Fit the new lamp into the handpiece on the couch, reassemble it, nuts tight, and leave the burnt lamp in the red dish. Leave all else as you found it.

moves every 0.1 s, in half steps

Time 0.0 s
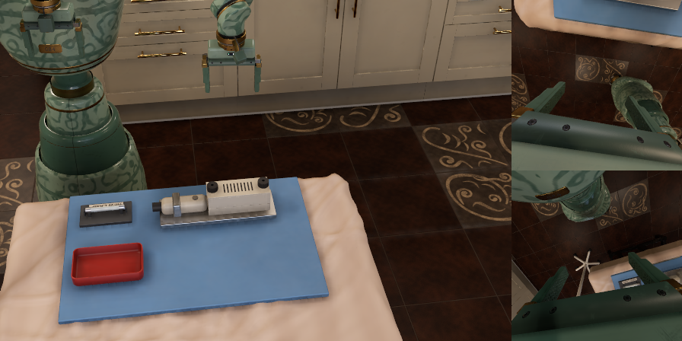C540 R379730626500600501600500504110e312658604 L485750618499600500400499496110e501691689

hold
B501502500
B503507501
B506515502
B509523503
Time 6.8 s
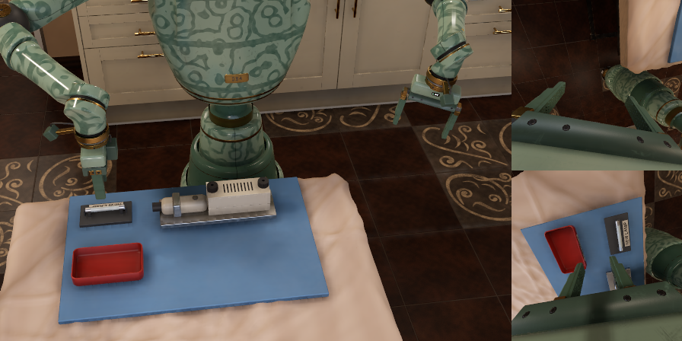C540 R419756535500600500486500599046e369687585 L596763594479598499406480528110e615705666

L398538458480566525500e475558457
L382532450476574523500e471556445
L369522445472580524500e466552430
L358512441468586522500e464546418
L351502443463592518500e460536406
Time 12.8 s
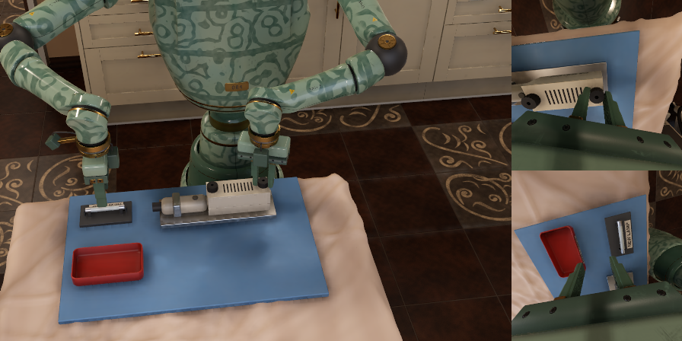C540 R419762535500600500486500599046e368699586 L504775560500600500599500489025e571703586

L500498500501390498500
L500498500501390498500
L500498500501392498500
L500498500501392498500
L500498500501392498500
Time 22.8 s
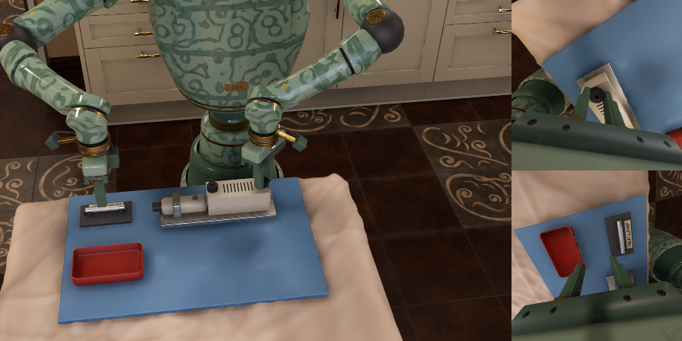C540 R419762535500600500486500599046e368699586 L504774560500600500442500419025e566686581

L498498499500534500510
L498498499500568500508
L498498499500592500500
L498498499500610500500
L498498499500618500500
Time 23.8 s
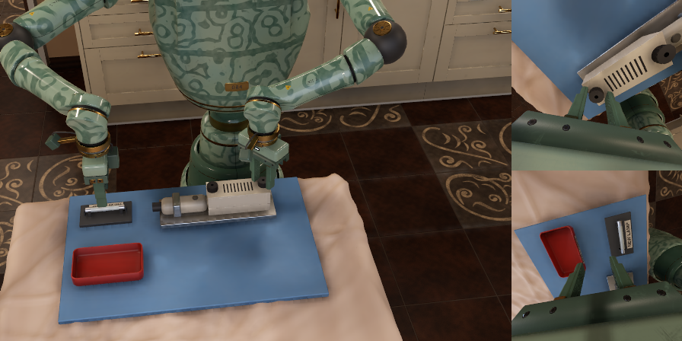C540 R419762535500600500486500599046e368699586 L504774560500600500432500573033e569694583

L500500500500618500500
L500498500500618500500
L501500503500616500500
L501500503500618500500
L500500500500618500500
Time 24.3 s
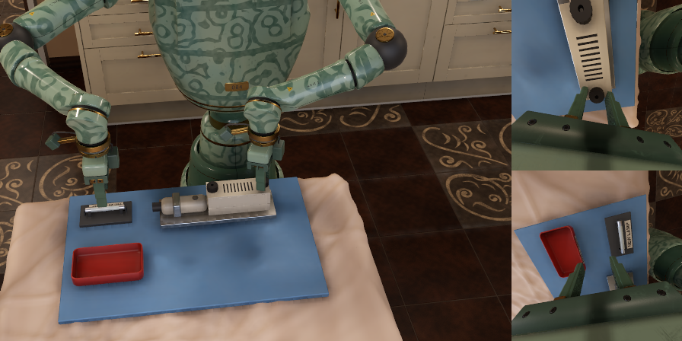C540 R419762535500600500486500599046e368699586 L504774560500600500537500593033e570699584

L500500500500616500500
L502498501500616500500
L500498500500618500500
L500500500500616500500
L499500502499618502500
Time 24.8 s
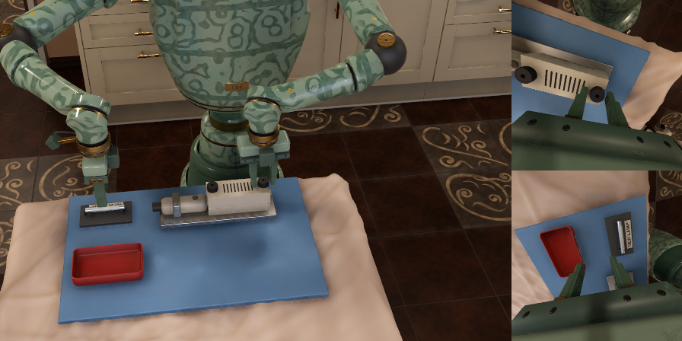C540 R419762535500600500486500599046e368699586 L504774560501600500600499508033e570703585

L501500503500618500500
L500498500500618500500
L500500500500618500500e501506503
L499500502500616500500
L499498502500600500500
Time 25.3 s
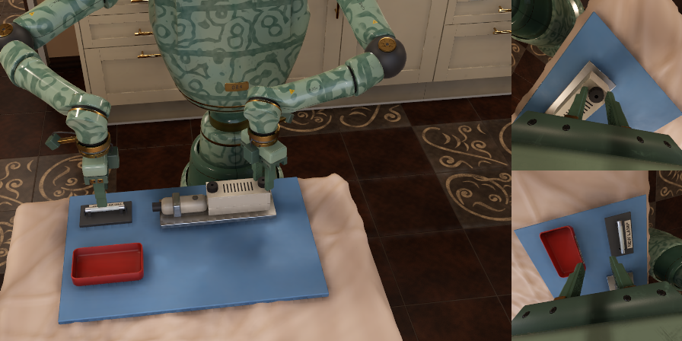C540 R419762535500600500486500599046e368699586 L504774560501600500551499414033e570705586

L500498500500574500486
L502500501500514500500
L500500500500454500500
L500500500500412500500
L500500500500392500493
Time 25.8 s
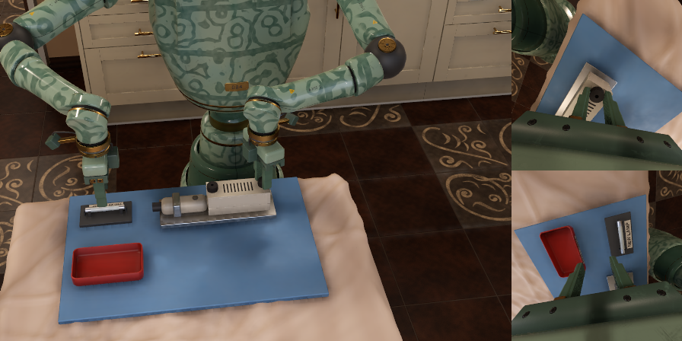C540 R419762535500600500486500599046e368699586 L504774560500600500555500416025e570705586

L500500500500384500504
L500500500500382500500
L500500500500380500500
L500500500500382500500
L500500500500382500500
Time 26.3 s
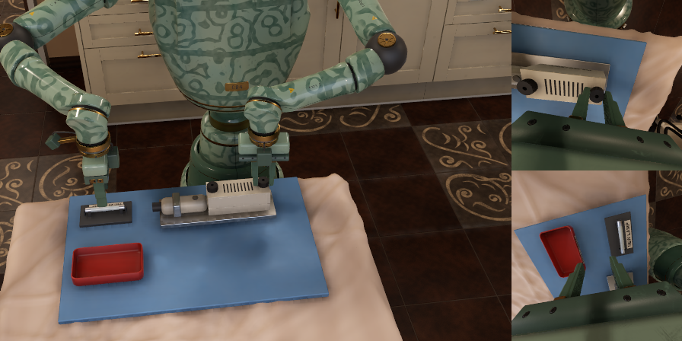C540 R419762535500600500486500599046e368699586 L504774560500600500599500512025e570702585

L500500500498382499500
L500500500498382499500
L500500500500382500500
L498500499500382500500
L498500499500380500500
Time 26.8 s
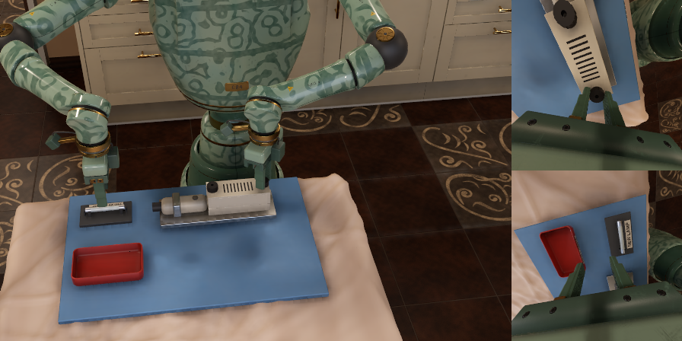C540 R419762535500600500486500599046e368699586 L504774560500600500532500595025e570698584

L498498499500384500500
L498498499500382500500
L498498499500382500500
L498498499500382500500
L498498499500382500500
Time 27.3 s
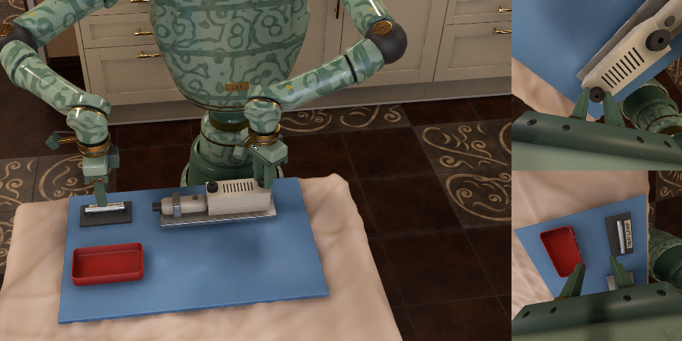C540 R419762535500600500486500599046e368699586 L504774560500600500437500578025e569693582

L498498499500382500500
L498498499500382500500
L498498499498384499500
L498498499498384499500
L498498499500386500500
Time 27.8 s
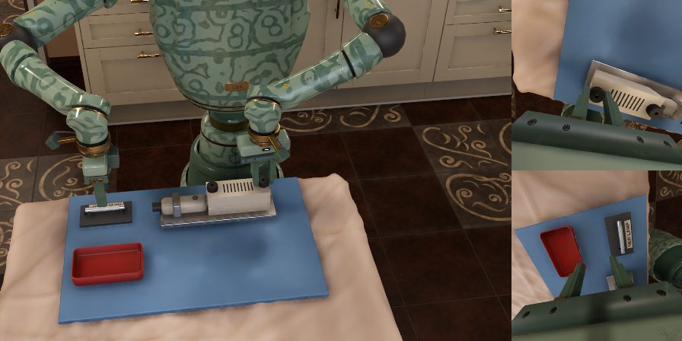C540 R419762535500600500486500599046e368699586 L504774560500600500406500467025e567688581

L498496499500398500500
L498494499500418500500
L498492499500454500500
hold
L498492499498498499500
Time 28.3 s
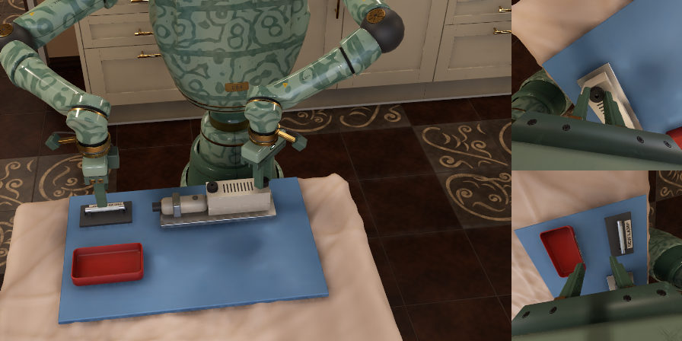C540 R419762534500600500486500599046e368699586 L504774560500600500441500419025e566685580

hold
hold
L498496499500532500510
L498498499500566500508
L500500500500592500500
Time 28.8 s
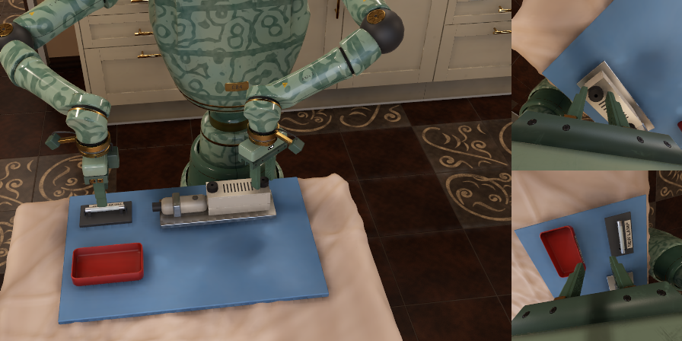C540 R419762535500600500486500599046e368698586 L504774560500600500429500430034e566686581

L502502501500608500500
L501500503500616500500
L499500502500618500500
L500500500500620500500
L502500501500618500500
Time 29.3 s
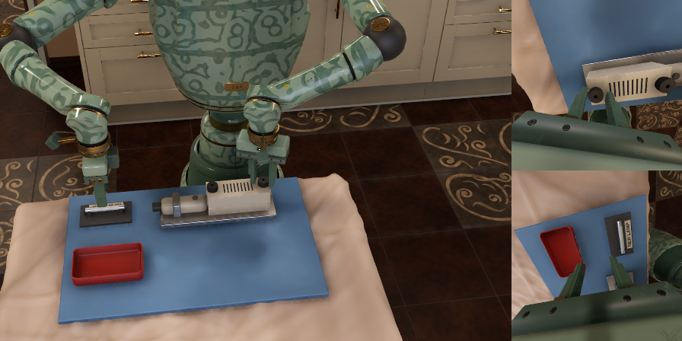C540 R419762535500600500486500599046e368699586 L504774560500600500407500537033e568692582

L502500501500618500500
L499500502500618500500
L499500502500618500500
L499498502500618500500
L500498500500616500500
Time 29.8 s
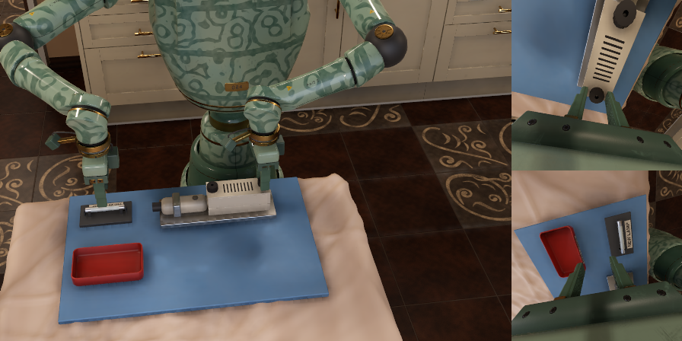C540 R419762535500600500486500599046e368699586 L504774560500600500492500600033e569696583

L502500501500618500500
L502500501500616500500
L500500500500618500500
L500500500500618500500
L500498500499620502500
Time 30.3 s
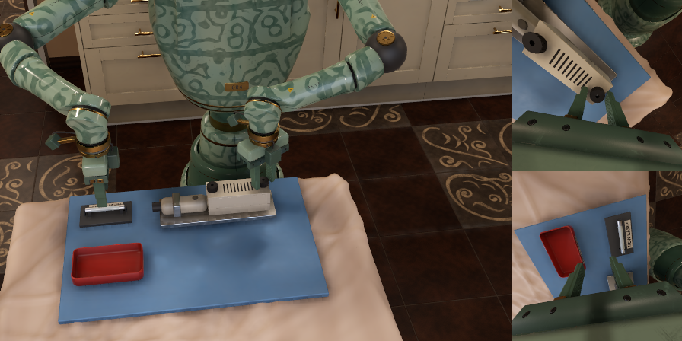C540 R419762535500600500486500599046e368699586 L504774560500600500586500550033e570701585

L501500503499618502500
L499500502500616500500
L499500502500618500500
L500498500500618500500
L502500501500616500500
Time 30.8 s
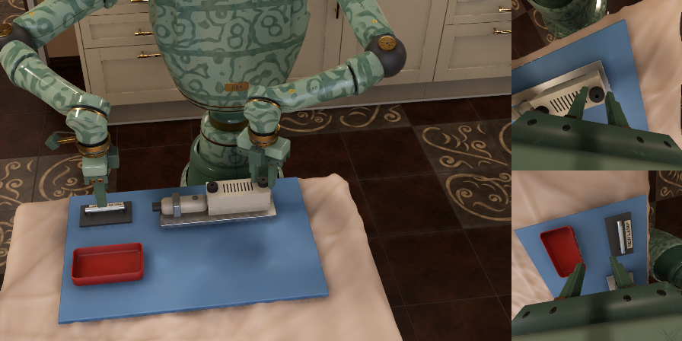C540 R419762535500600500486500599046e368699586 L504774560500600500583500444033e570705586

L499500502499614502500
L500500500499600502500
L500498500500576500486
L502498501500516500500
L500500500500454500500
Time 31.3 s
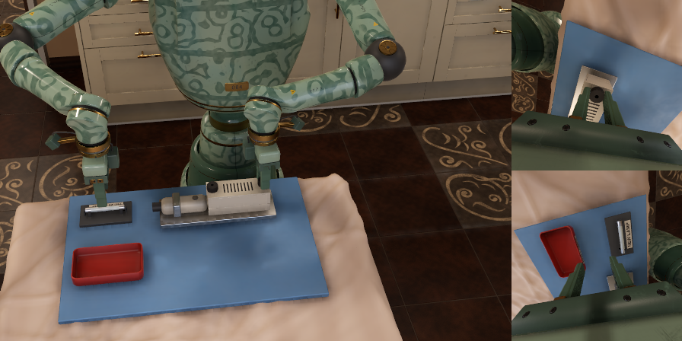C540 R419762535500600500486500599046e368699586 L504774560500600500526500403025e571707587

L500498500500412500500
L500498500498390499494
L500498500498382499500
L500498500500382500500
L500498500500384500500
